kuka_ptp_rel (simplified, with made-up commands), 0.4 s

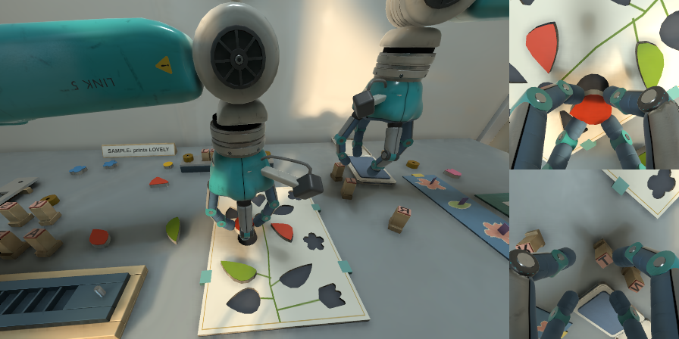R joints 60 62 -62 117 -101 88 -99, 402 -253 100, 1 0 -100, 97 -25 1, 46, tips 0 -30 123, 30 0 123, 0 29 123, -30 0 123. L joints 67 11 -71 92 -114 93 -92, 357 -34 39, -1 0 -100, -100 2 1, 25, tips 0 20 123, 21 0 123, 0 -19 123, -18 0 123. Torso joints 447. Base. Head -10 33. Camera 164 -16 259, 82 -15 -55, -18 -98 0

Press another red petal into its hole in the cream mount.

R: PTP_REL {A1 -0.06, A2 0.09, A3 0.02, A4 0.03, A5 0.01, A6 -0.06, A7 -0.06}
R: GRIP(46.1)
L: PTP_REL {A1 0.22, A2 -0.91, A3 -0.70, A4 -0.81, A5 -0.06, A6 -0.49, A7 -1.97}
L: GRIP(10.6)
